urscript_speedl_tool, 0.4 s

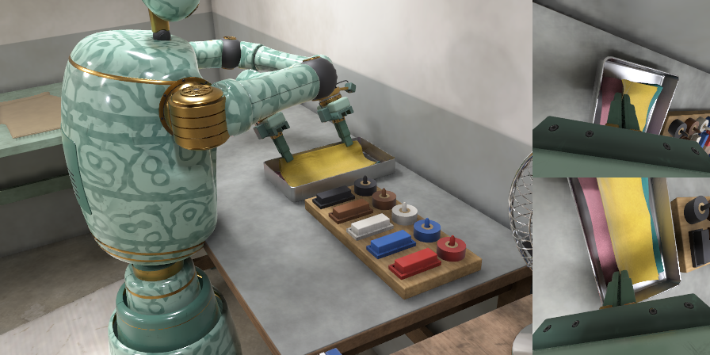R 9 631 1353, 39 89 -24, 37 -39 -84, 2. L 178 633 1431, 32 91 -27, 37 -39 -84, 2. Base. Camera 689, -3 45 89, 100 8 0

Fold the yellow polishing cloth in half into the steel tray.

speedl(in_tool([-0.001, -0.019, 0.010, -0.08, 0.01, -0.02]), a=5) # right
rq_move(253) # right
speedl(in_tool([-0.003, -0.018, 0.009, -0.08, -0.01, -0.02]), a=5) # left
rq_move(251) # left
set_base([0.000, 0.000, 0.000])
